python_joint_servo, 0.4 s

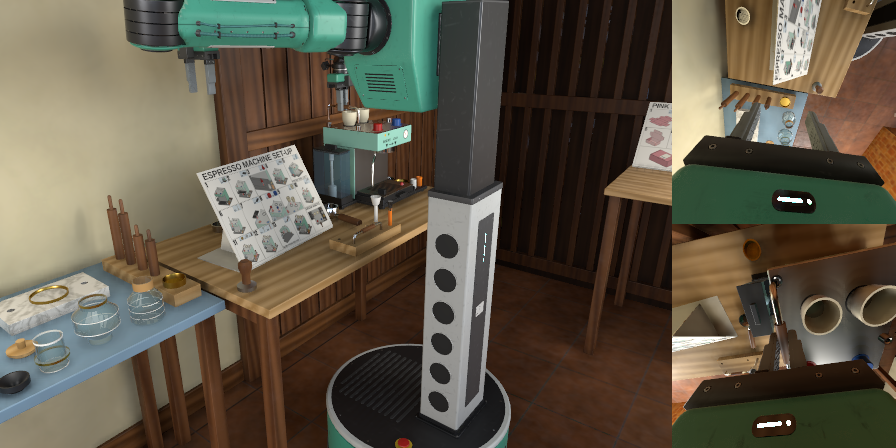R joints 109 54 -125 114 -87 68 -125, 521 -292 356, -1 -1 -100, 1 -100 1, 13. L joints 96 74 -86 124 97 -97 -39, 454 360 489, 1 0 -100, -100 -1 -1, 64. Torso joints 814. Base. Camera -695 1198 628, 60 -71 -35, -77 -64 -2
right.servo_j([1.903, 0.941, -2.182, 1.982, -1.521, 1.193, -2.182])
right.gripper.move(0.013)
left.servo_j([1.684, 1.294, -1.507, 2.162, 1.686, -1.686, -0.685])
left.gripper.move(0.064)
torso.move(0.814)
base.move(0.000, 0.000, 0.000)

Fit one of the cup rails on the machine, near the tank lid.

right.servo_j([1.887, 0.937, -2.185, 1.973, -1.533, 1.181, -2.187])
right.gripper.move(0.000)
